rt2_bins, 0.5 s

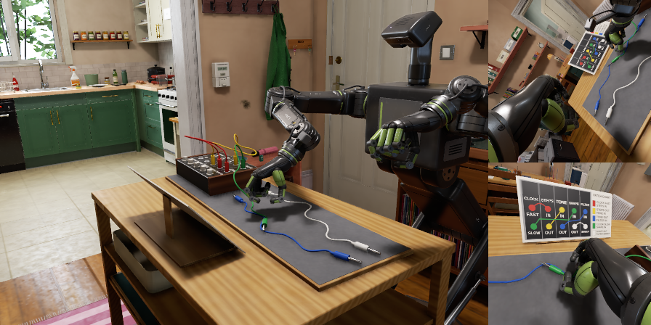R 601 2 57, 27 31 -91, 86 -50 9, 13, tips 18 27 106, 17 67 108, 6 44 74, -10 40 67, -21 39 59. L 457 272 201, 43 9 -90, -81 47 -34, 13, tips 17 -27 106, 17 -67 108, 6 -43 75, -10 -40 66, -22 -39 59. Base. Camera 1128 833 450, -47 -84 -27, -87 50 -3

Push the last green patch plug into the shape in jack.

0 133 136 113 148 130 112 221 128 128 128 128 128 128 128 128 128 128 128 128 128 128 128 128 128 128 128 128 128 221 128 128 128 128 128 128 128 128 128 128 128 128 128 128 128 128 128 128
